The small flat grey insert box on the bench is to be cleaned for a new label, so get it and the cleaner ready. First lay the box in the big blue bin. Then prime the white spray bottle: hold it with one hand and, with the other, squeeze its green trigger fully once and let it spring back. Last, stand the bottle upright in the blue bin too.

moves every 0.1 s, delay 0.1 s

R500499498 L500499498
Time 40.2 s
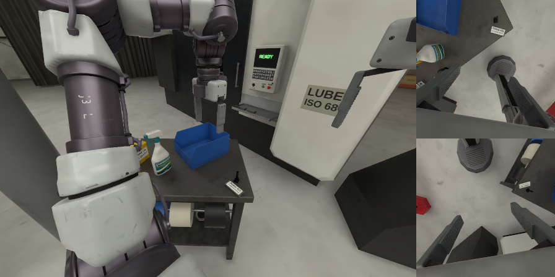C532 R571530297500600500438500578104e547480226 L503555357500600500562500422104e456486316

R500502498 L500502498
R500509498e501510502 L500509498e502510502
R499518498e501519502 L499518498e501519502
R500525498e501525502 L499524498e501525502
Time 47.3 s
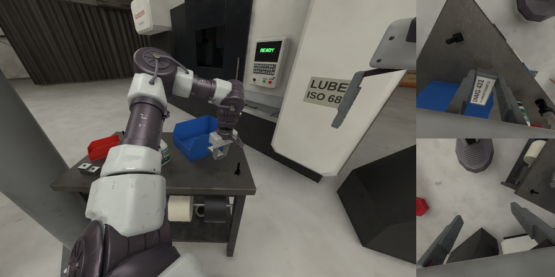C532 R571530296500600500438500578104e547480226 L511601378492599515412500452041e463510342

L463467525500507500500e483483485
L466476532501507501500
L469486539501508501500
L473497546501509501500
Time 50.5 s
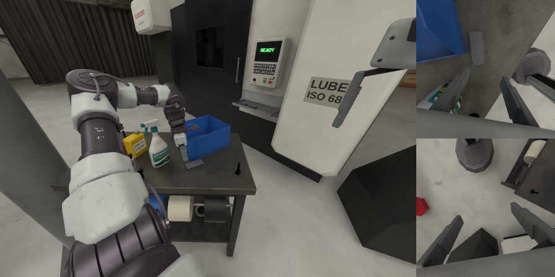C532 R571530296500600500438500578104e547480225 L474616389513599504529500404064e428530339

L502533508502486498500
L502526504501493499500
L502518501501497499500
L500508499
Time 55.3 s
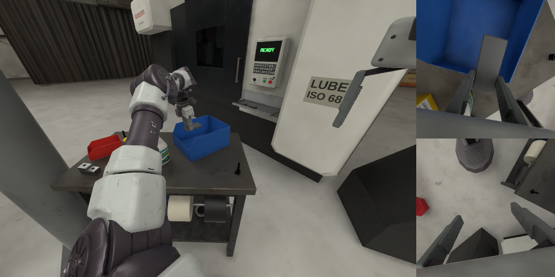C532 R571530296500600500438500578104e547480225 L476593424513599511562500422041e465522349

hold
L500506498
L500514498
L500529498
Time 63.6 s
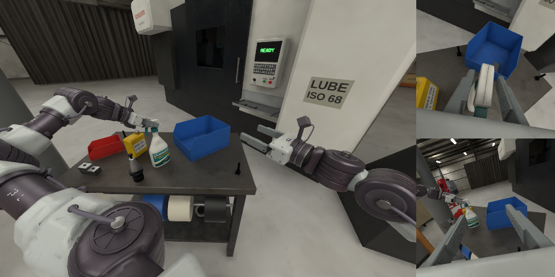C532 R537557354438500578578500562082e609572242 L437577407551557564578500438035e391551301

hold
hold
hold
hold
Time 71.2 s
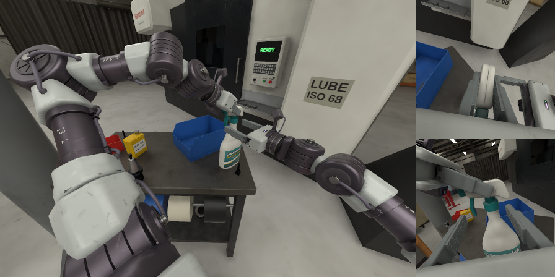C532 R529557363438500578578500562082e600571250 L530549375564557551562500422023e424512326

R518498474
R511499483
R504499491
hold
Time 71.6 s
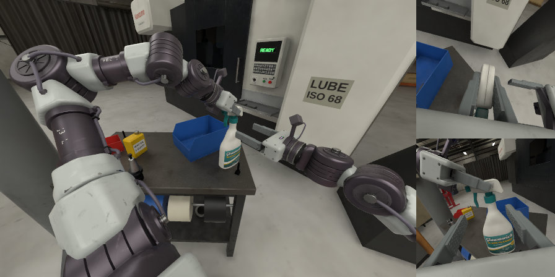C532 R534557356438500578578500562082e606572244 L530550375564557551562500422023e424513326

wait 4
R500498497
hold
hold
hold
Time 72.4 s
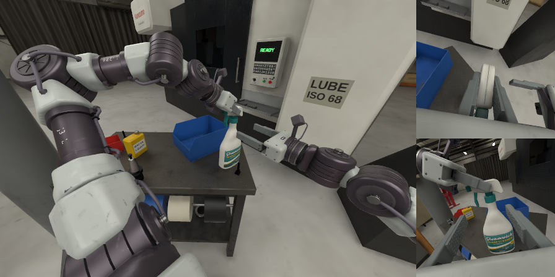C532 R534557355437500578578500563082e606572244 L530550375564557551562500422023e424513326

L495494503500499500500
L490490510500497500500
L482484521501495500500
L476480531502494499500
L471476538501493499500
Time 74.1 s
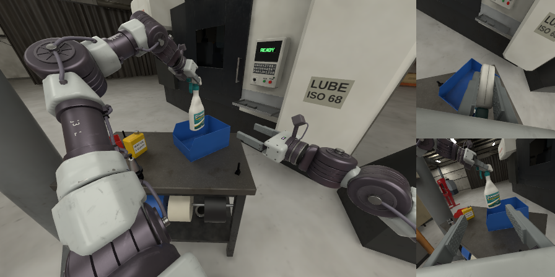C532 R535557355437500578578500563082e607572243 L485532436539557572588500453023e433510331

L469501539501492500500
L477499528501493500500
L485498517501495500500
L493497505
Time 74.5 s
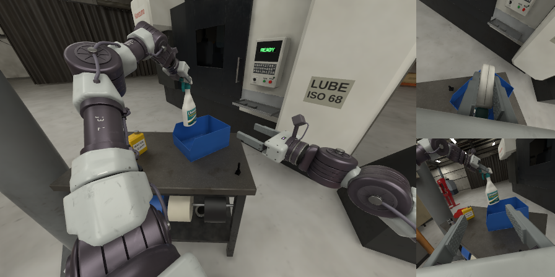C532 R535557355437500578578500563082e607572243 L474534451531557576593500462023e442511336

hold
hold
hold
hold
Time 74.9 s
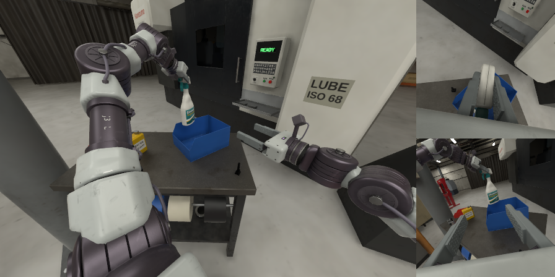C532 R535557355437500578578500563082e607572243 L473534453530557576593500463023e443511337

hold
hold
L501496496
hold
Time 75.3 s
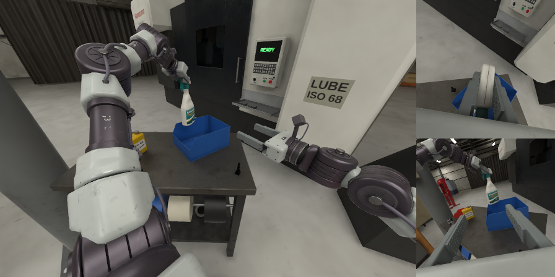C532 R535557355437500578578500563082e607572243 L473534453530557576593500463023e443511336

hold
L500496496
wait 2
L499503496
L498511496
L497526496500500500500
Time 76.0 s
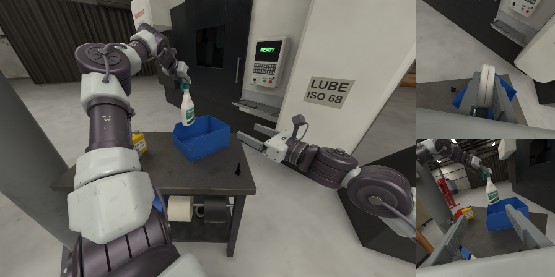C532 R535557355437500578578500563082e607572243 L473536453530557577593500463023e441512337

R499499498 L497538496
L497549496
L498552496
L499551496e486530508
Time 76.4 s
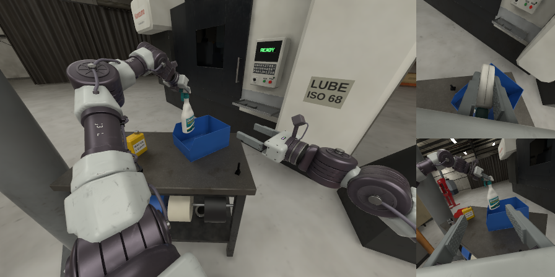C532 R535557355437500578578500563082e607572243 L472553453530556577593501464023e431524338

L500546496e490527506
L500537495e494522506
L500528495
L499516495
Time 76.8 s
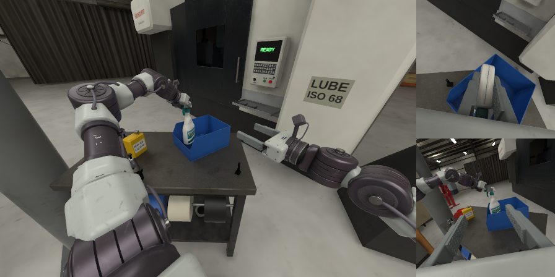C532 R535557355437500578578500563082e607572243 L472571453530557577593500463023e426534339

L498509495
hold
L500498496
hold
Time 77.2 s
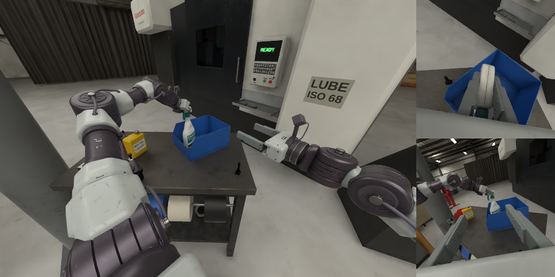C532 R535557355437500578578500563082e607572243 L472576453530557577593500463023e425536340

hold
hold
L500499497500500500522
hold
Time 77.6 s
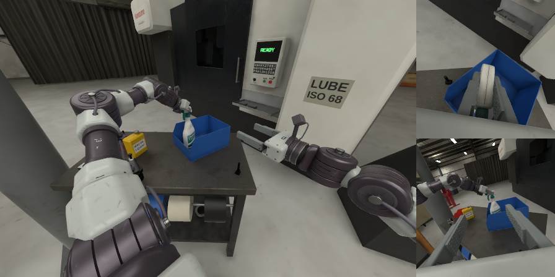C532 R535557355437500578578500563082e607572243 L472576453530557577593500463024e426536340

hold
hold
hold
hold
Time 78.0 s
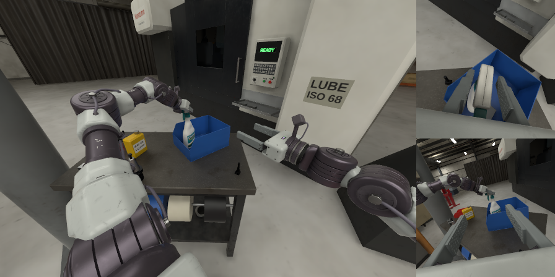C532 R535557355437500578578500563082e607572244 L472576453530557577593500463045e426536340

L498497495500500500516
L496493491
L494485483
L490478474
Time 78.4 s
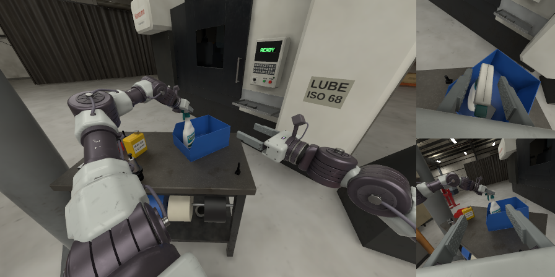C532 R535557355437500578578500563082e607572243 L471573450530557577593500463061e423536338

L488470467
L486464464
L486461463e484479477
L486460464e487476476
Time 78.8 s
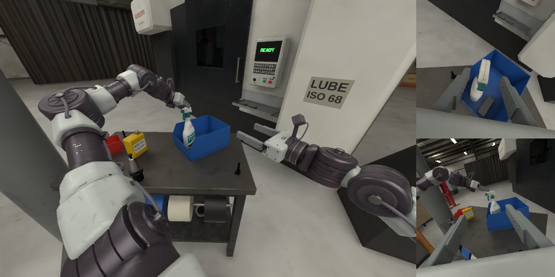C532 R535557355437500578578500563082e607572244 L466560438530557577593500463061e415532330

L488464469
L491472476
L494482485
L498491493
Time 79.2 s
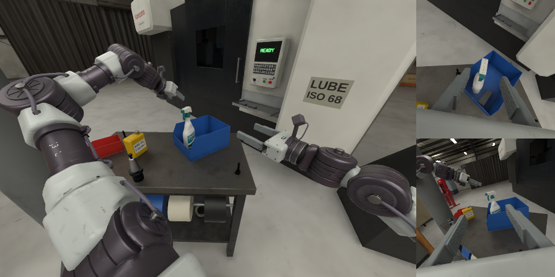C532 R535557355437500578578500563082e607572244 L463549429530557577593500463061e411525323

L499497497
hold
hold
hold
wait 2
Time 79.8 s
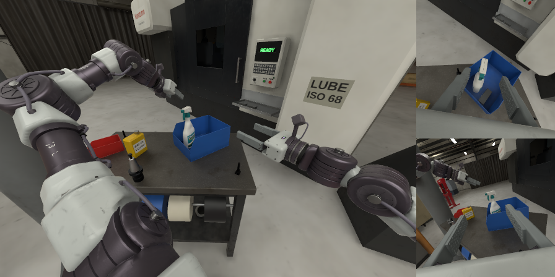C532 R535557355437500578578500563082e607572244 L462548428530557576593500463061e411525322

L500499499
hold
hold
hold
hold
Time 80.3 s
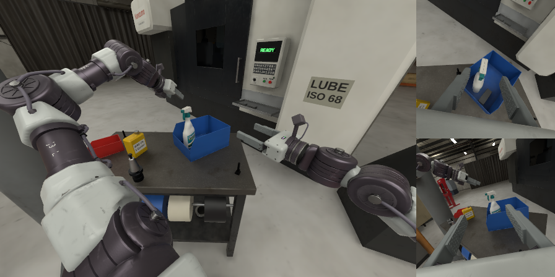C532 R535557355437500578578500563082e607572244 L462549428530557576593500463061e411525322

hold
hold
hold
hold
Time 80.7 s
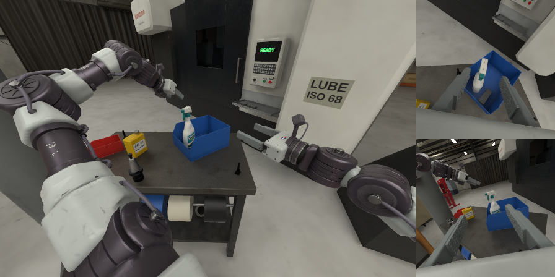C532 R535557355437500578578500563082e607572244 L462549428530557576593500463061e411525322

done
